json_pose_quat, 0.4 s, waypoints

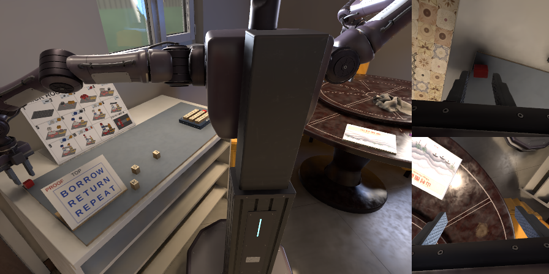R 398 -465 280, 0 0 -100, 0 100 0, 110. L 34 805 58, 0 0 -100, 92 -39 0, 38. Base. Camera -552 161 582, 84 -2 -53, -3 -100 -1
{"right": {"position": [0.398, -0.465, 0.280], "rotation": [0.001, 0.000, -1.000, 0.000], "gripper": 0.110}, "left": {"position": [0.034, 0.805, 0.058], "rotation": [0.002, 0.834, 0.551, -0.001], "gripper": 0.038}, "base": [0.000, 0.000, 0.000]}

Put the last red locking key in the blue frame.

{"left": {"position": [0.035, 0.804, 0.037], "rotation": [-0.003, 0.830, 0.558, 0.002]}}
